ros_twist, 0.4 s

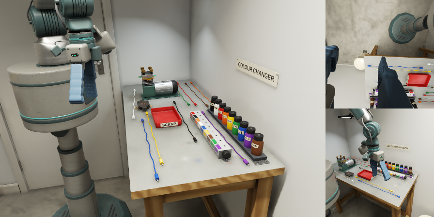R 309 -366 285, 0 0 -100, 0 100 0, 90. Base. Camera 572 -1006 506, -7 92 -39, 100 6 -4

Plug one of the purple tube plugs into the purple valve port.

twist: {linear: {x: 0.001, y: 0.000, z: 0.000}, angular: {x: 0.00, y: 0.00, z: 0.00}}
gripper: {position: 0.090}
cmd_vel: {linear: {x: -0.010, y: -0.279}, angular: {z: 0.001}}
